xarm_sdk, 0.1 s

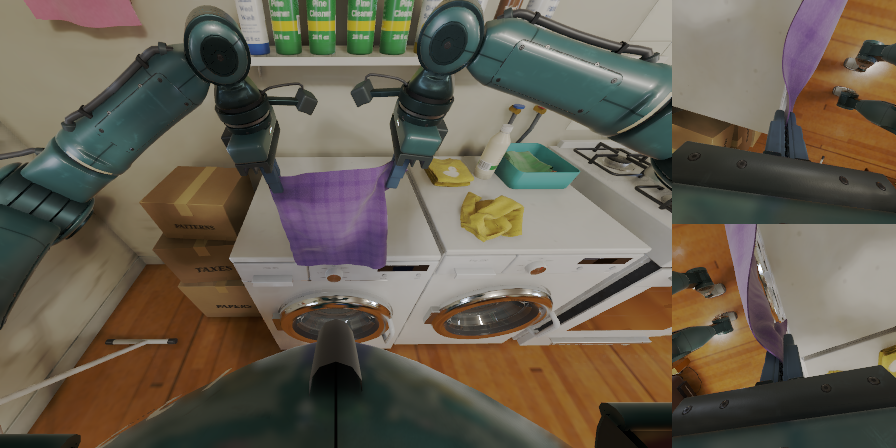R 459 -104 1126, 15 10 -98, 99 -5 15, 2. L 456 109 1117, 16 -10 -98, -99 -3 -16, 2. Base. Head 0 45. Camera 111 0 1359, 71 0 -71, 0 -100 0
right.set_servo_cartesian([459.5, -104.3, 1125.9, 171.6, -6.0, 87.7])
right.set_gripper_position(15)
left.set_servo_cartesian([456.0, 109.0, 1117.3, -170.9, -5.9, -89.0])
left.set_gripper_position(15)
base.move(0.0, 0.0, 0.0)
head.move(0.0, 44.9)

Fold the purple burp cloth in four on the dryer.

right.set_servo_cartesian([456.5, -105.3, 1123.9, 171.6, -5.5, 90.7])
right.set_gripper_position(2)
left.set_servo_cartesian([454.4, 110.9, 1117.4, -172.4, -4.9, -90.9])
left.set_gripper_position(0)
base.move(0.1, 0.0, 0.0)
